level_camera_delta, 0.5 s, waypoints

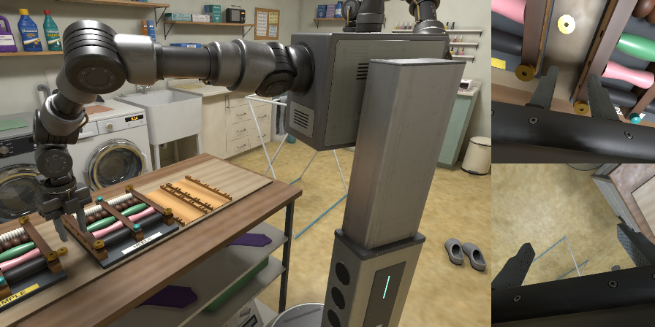R 380 129 1166, 0 100 0, -93 0 -36, 110. L -449 484 651, 0 100 1, 61 -1 79, 40. Base. Camera 582, 0 40 92, 100 -1 0

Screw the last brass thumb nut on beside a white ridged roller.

R500500501 L458502509499396499500 B500500500
